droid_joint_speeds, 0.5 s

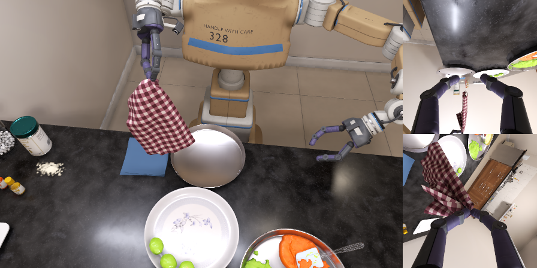R joints 147 28 -104 93 -69 3 122, 539 -192 408, 81 13 -56, 42 55 73, 0, tips 0 -8 146, 0 8 147. L joints 99 54 -95 74 -56 42 -41, 506 275 123, 20 -74 -64, 97 25 1, 40, tips 0 28 146, 0 -28 146. Torso joints 487. Camera 1024 -19 867, -58 -7 -81, -11 99 0

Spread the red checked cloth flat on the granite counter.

[-0.13, -0.43, 0.09, -0.28, 0.14, 0.11, 0.19, 1.00, 0.000, 0.000, 0.000, 0.000, 0.000, 0.000, 0.00, 0.00, 0.00, 0.00, 0.00, 0.00, 0.00, 0.69, 0.000, 0.000, 0.000, 0.000, 0.000, 0.000, -0.001]
